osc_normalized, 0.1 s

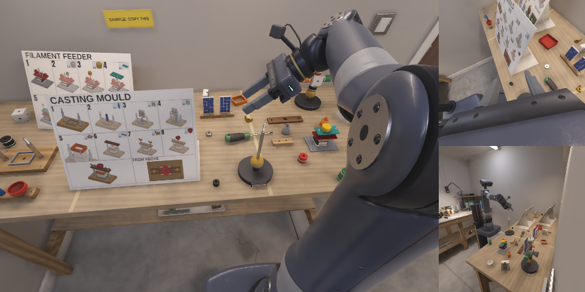R 452 37 1202, 11 72 -69, 99 -16 0, 55. Base. Head -5 47. Camera 20 146 1510, 68 -6 -73, -9 -100 0

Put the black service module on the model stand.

[-0.002, 0.005, 0.000, 0.000, 0.000, 0.000, 0.00, 0.011, 0.169, -0.002, 0.000, 0.000]
